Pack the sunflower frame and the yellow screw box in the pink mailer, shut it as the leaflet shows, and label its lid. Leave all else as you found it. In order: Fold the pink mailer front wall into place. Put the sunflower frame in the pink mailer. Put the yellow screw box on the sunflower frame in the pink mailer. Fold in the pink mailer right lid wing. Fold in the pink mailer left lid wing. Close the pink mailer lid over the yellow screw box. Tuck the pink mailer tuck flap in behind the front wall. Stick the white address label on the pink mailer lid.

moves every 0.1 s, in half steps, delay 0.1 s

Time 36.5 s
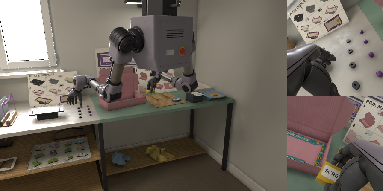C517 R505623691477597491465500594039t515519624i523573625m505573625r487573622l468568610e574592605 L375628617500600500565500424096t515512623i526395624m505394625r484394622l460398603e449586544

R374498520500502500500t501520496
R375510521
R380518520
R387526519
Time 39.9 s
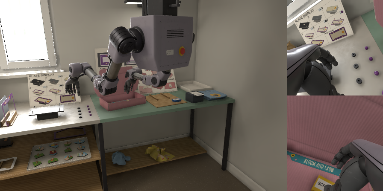C517 R458624699478597492465499594043t515518624i523576625m505576626r487576621l466577610e521584611 L371605626507600503565498424067t515494625i524413626m505412625r486412622l463410609e442579552

R497386490499488497500i500495500m500494500r500496500l501496500 L481402536505502491500t500489500i499511500m500511500r501511500l502510500
R497384486497488497500t500503500i500495500m500496499r500496500l501496500 L482410532503502492500t500490500i499511500m500512500r501511500l502510500
R496386488496488499500t500499500i500499500r500497500 L487428525502500494500t500491500i499511500m500512500r501511500l502510500
R498388489498488499500t501505499i500495499m500497499r500497500 L491446518504500495500t500491500i499506500m500505500r500505500l502510500
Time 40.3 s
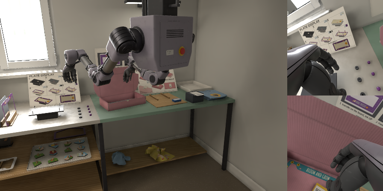C517 R457600696479597489457501590026t515526624i522568626m505567625r487569621l467570610e519581614 L367585633513599506564497423041t515482625i523426626m505426625r487426622l466423610e433566561

R499404491499488497500t500501500i500499500m500499500r500500501 L494472511t500495500i499506500m500505500r500505500l501504500
R497418490499490497500t500504499i500498499r500500501 L496486505t500496500m500503500r500503500l501504500
R498440495498494499500t500499500i500501500 Lt500498499i500503499m500502499
R499466497498496499500r500499500 Lt501487497i499507498m500504499
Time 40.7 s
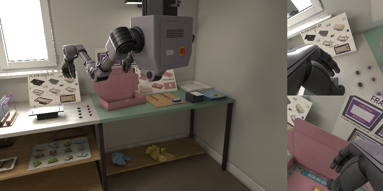C517 R457580694481597488451501587022t515529624i522565625m505566625r487568622l468568610e514575619 L366579635514599507564497423027t515475625i522433626m505433625r487432622l467431610e430561563

R501484498 Lt500499500i500500499m500501500
Lt500493499i500503500m500502500
Lt499505501i500496501m500499501
hold
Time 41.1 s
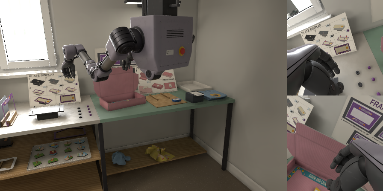C517 R457577694482597487450502586023t515528624i522566625m505566625r487567622l468568610e513573621 L366579635514599507564497423018t516469624i522436625m505435625r487433622l468432610e430561563

B501500499
Li500499500 B505492491
B512479477
B519465464
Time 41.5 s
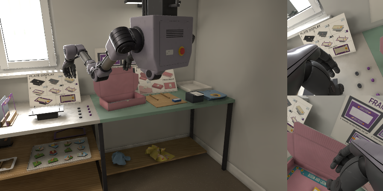C517 R460577696481597487451502587023t515528624i522566625m505566625r487567622l468568610e514573622 L368579639514599507563497422024t515473624i522434625m505434626r487433622l468432610e430561565

B522459457
B522458456
B518467465
B511481479
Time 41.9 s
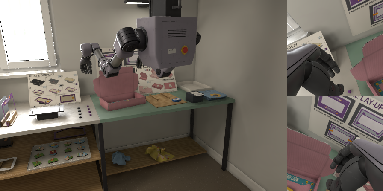C517 R489577722480597490463502593023t515528624i522566625m505566625r487567622l468568610e531573639 L391579677515599505552497415024t515473624i522434625m505434626r487433622l468432610e442561593

hold
hold
hold
hold
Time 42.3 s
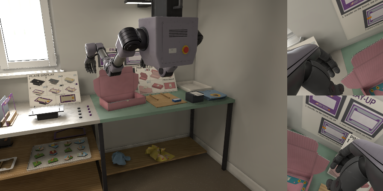C517 R494577725479597490465502594023t515528624i522566625m505566625r487567622l468568610e537573644 L394579682515599505551496414024t515473624i522434625m505434626r487433622l468432610e446561601

hold
hold
R492504510500498500500 L499504504
R482510521498494499500 L497508509501500498500
